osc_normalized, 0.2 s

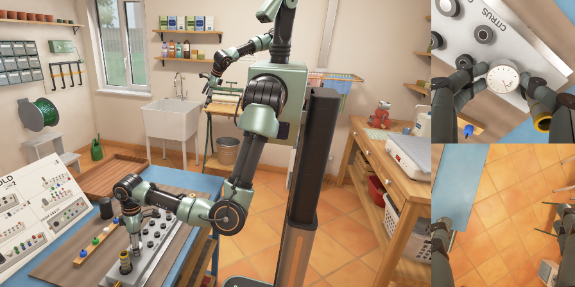R 433 -369 444, 41 -15 -90, 32 -90 29, 126, tips 0 -75 146, 12 74 147, -12 74 147. L 435 358 85, 0 0 -100, -59 81 0, 38, tips 0 29 146, 12 -26 147, -12 -27 147. Base. Camera 14 901 745, 25 -89 -39, -96 -28 3

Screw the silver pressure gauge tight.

[0.002, 0.001, 0.000, 0.000, 0.000, 0.000, -1.00, 0.000, 0.000, 0.000, 0.000, 0.000, 0.000, 0.000, 0.000, 0.000, -0.002, -0.001, -0.005, 0.001, -0.005, 0.651, 0.36, 0.000, 0.007, -0.005, 0.000, 0.000, 0.000, 0.000, 0.000, 0.000, 0.000, 0.000, 0.000]
